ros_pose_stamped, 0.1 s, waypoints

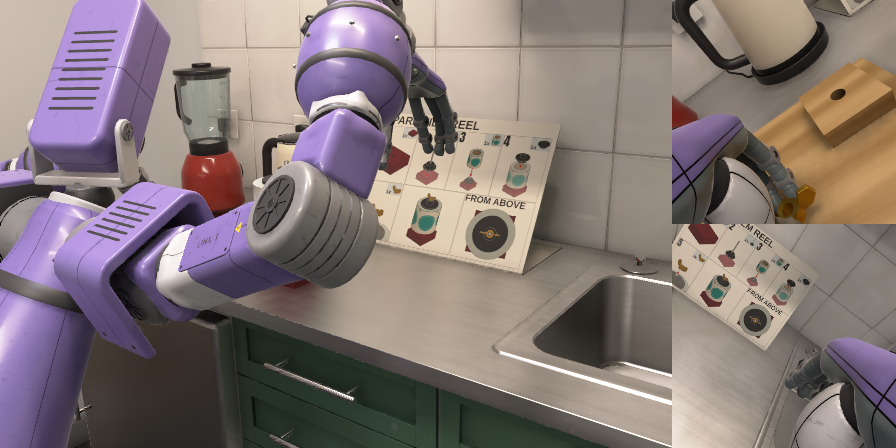R 352 -386 307, 0 0 -100, 100 0 0, 96, tips 15 -12 123, 21 106 124, 4 106 125, -13 107 122. L 450 292 41, 0 0 -100, -100 -1 0, 13, tips 14 -33 125, 24 -60 126, 6 -60 125, -10 -41 58. Base. Camera -388 -886 482, 73 62 -29, 64 -77 -4
right_pose: {position: {x: 0.3519, y: -0.3861, z: 0.3073}, orientation: {x: -0.707, y: -0.707, z: 0.000, w: 0.000}}
right_gripper: {position: 0.0960}
right_thumb: {thumb_x: 0.0149, thumb_y: -0.0120, thumb_z: 0.1231}
right_index: {index_x: 0.0211, index_y: 0.1056, index_z: 0.1242}
right_middle: {middle_x: 0.0039, middle_y: 0.1063, middle_z: 0.1253}
right_ring: {ring_x: -0.0126, ring_y: 0.1067, ring_z: 0.1216}
left_pose: {position: {x: 0.4499, y: 0.2919, z: 0.0408}, orientation: {x: 0.711, y: -0.703, z: 0.000, w: 0.000}}
left_gripper: {position: 0.0127}
left_thumb: {thumb_x: 0.0142, thumb_y: -0.0326, thumb_z: 0.1246}
left_index: {index_x: 0.0243, index_y: -0.0604, index_z: 0.1261}
left_middle: {middle_x: 0.0060, middle_y: -0.0601, middle_z: 0.1252}
left_ring: {ring_x: -0.0099, ring_y: -0.0410, ring_z: 0.0580}
base: {forward: 0.0000, left: 0.0000, turn_left: 0.000}

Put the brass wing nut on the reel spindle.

right_pose: {position: {x: 0.3519, y: -0.3862, z: 0.3072}, orientation: {x: -0.707, y: -0.707, z: 0.000, w: 0.000}}
left_pose: {position: {x: 0.4549, y: 0.2701, z: 0.1008}, orientation: {x: 0.760, y: -0.649, z: 0.001, w: 0.001}}
left_gripper: {position: 0.0000}
left_thumb: {thumb_x: 0.0163, thumb_y: -0.0449, thumb_z: 0.1209}
left_index: {index_x: 0.0232, index_y: -0.0518, index_z: 0.1239}
left_middle: {middle_x: 0.0059, middle_y: -0.0557, middle_z: 0.1239}
left_ring: {ring_x: -0.0099, ring_y: -0.0420, ring_z: 0.0560}
base: {forward: -0.0001, left: -0.0004, turn_left: 0.000}
